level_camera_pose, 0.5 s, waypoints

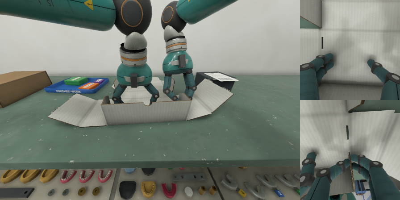R 97 165 282, 13 95 -30, 99 -10 10, 0, tips 0 -7 144, 12 8 146, -12 9 146. L -46 182 282, -6 97 22, 100 4 7, 83, tips 0 52 145, 12 -49 147, -12 -48 147. Base. Head 0 30. Camera 1063, 0 50 87, 100 0 0
R524541320513595470599490510000t500500500i500500500m500500500 L489546320494597522600504507083t500500500i500500500m500500500 B500500500 E500500

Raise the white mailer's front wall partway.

R524543321513595470599489510000t500503499i500497499m500496499 L488548320496598521600503507067t500494501m500499500 E502500
